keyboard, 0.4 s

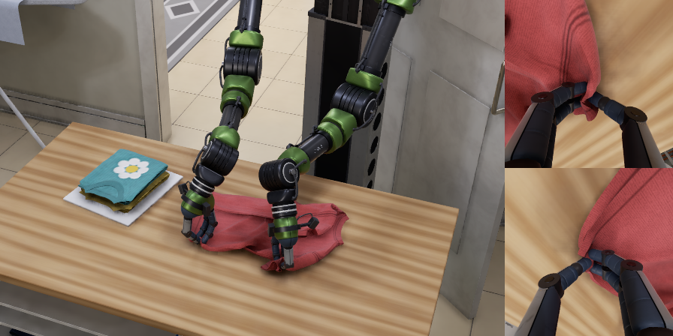R -126 1270 1465, 0 100 0, 77 1 63, 0, tips 0 -4 146, 12 8 146, -12 8 146. L 89 1269 1367, -1 100 0, 24 0 -97, 0, tips 0 5 140, 12 -9 144, -12 -9 144. Base. Camera 1293, 1 58 81, 100 -1 0

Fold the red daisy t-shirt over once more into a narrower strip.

R> a10 r4 L> d10 r6 s9
